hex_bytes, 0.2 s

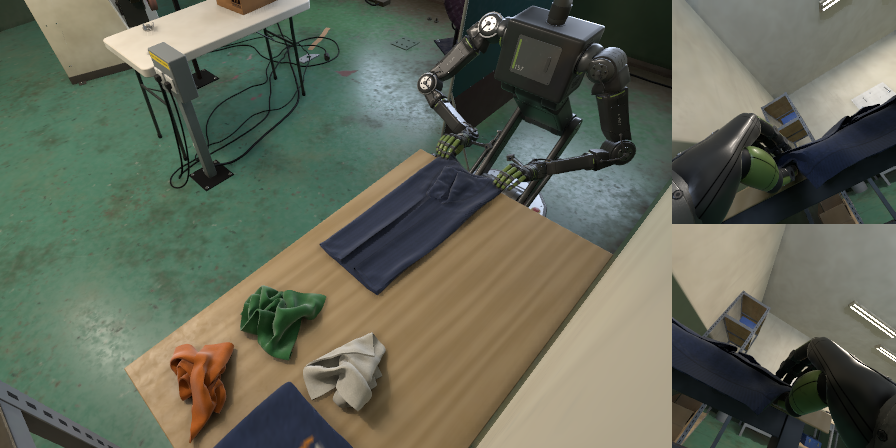R 372 1043 1215, -59 30 -75, -23 -95 -21, 13, tips 15 31 125, 21 61 125, 4 58 125, -12 59 122, -28 55 109. L 522 1041 1059, -79 30 -54, 22 95 21, 14, tips 15 -31 125, 21 -62 125, 4 -59 126, -12 -59 122, -28 -56 109. Base. Camera 1849, -3 76 65, 100 5 0

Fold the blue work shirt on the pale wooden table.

8028147F3800800800F2E8018268008007E18018007DA8018007D980180B7D880180B8007FB7E08007FAF3E80C7D08018008247F78008308028008278017FE828801800800800
